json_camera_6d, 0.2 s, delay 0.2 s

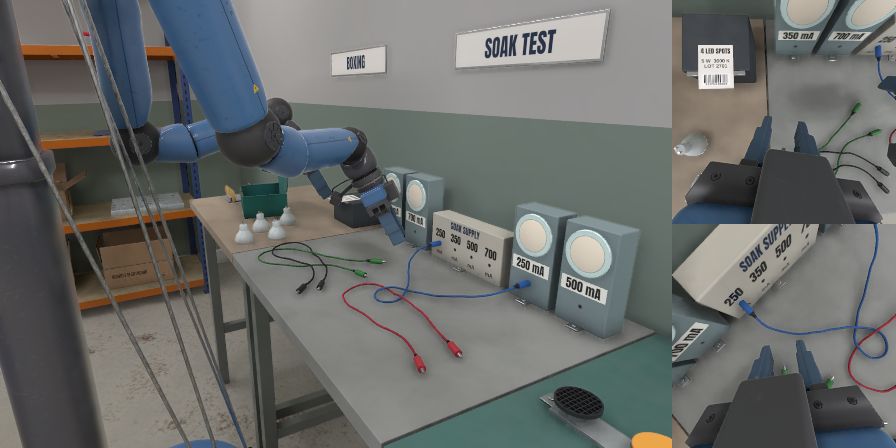R 135 25 996, 48 86 19, -15 29 -94, 34. L -31 -84 1157, 49 79 37, 24 28 -93, 34. Base. Camera 392, -2 -96 -29
{"right": {"position": [0.135, 0.025, 0.996], "rotation": [0.862, -0.428, -0.273, -0.154, 0.292, -0.944], "gripper": 0.034}, "left": {"position": [-0.031, -0.084, 1.157], "rotation": [0.838, -0.543, 0.052, 0.240, 0.282, -0.929], "gripper": 0.034}, "base": [0.000, 0.000, 0.000]}

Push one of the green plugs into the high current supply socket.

{"right": {"position": [0.094, 0.037, 0.984], "rotation": [0.798, -0.334, -0.502, -0.428, 0.272, -0.862], "gripper": 0.034}, "left": {"position": [-0.031, -0.084, 1.157], "rotation": [0.837, -0.544, 0.054, 0.243, 0.281, -0.928], "gripper": 0.034}, "base": [0.000, 0.000, 0.000]}
